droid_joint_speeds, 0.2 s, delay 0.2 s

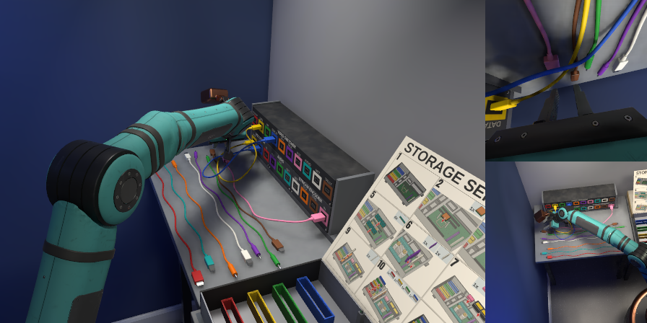R joints 7 27 77 40 46 -61, 1044 -18 44, 59 39 -71, -56 83 0, 29. Camera -97 -401 641, 85 23 -48, 27 -96 2

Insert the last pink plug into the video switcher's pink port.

[0.02, -0.05, 0.14, -0.05, -0.20, 0.14, 0.74]
